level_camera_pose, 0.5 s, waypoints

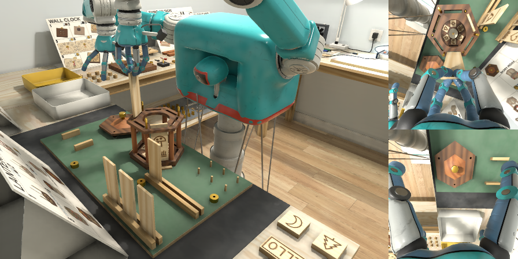R -274 318 981, 1 100 1, -100 1 1, 126, tips 0 -94 108, 94 0 109, 0 92 111, -94 0 109. L -162 254 793, -1 100 0, 47 1 -88, 5, tips 0 9 121, 10 0 121, 0 -10 121, -9 0 121. Base. Camera 524, 1 48 88, 100 -2 0
R431579495501600501400501501126t500500500i500500500m500500500r500500500 L459564448499600500547501412005t500500500i500500500m500500500r500500500 B500500500

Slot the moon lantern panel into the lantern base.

Ri500500499m500502498 L460578448496600502547504412000t501478484i466500469m502534470r532500472
